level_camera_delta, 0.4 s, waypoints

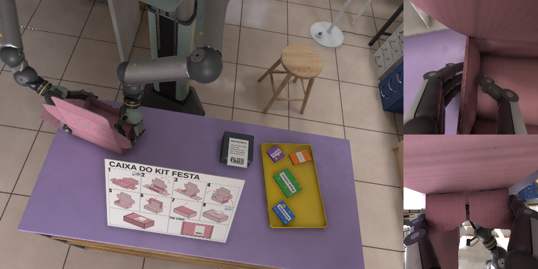R -371 1034 584, 78 54 -32, 38 0 93, 126, tips 0 -88 136, 23 75 146, 0 79 144, -23 79 142. L -183 1042 491, -13 86 -50, -93 7 35, 19, tips 0 19 144, 23 -17 146, 0 -17 146, -23 -17 146. Base. Camera 1899, 9 89 44, 99 -10 0

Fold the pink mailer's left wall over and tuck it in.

R499501499499501500500t500520509i500477506m500497501r500491504 L505503500502502503481t500475489i500514495m500514495r500514495 B500500500
